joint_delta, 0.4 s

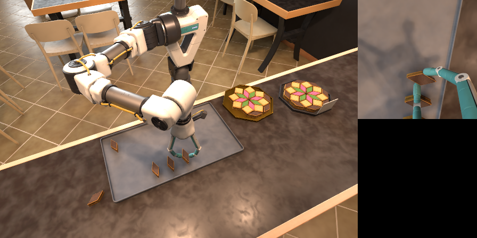R joints 111 56 -96 90 -82 92 -120, 584 -271 36, 2 4 -100, 90 -44 0, 106, tips 0 -138 177, 18 10 202, -17 9 201. Torso joints 239. Base. Camera 950 -452 721, -59 26 -77, 44 90 -4

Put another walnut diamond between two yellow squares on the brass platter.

R530453514530532525522497t500501500i497499500m502499499 T501 B500500500
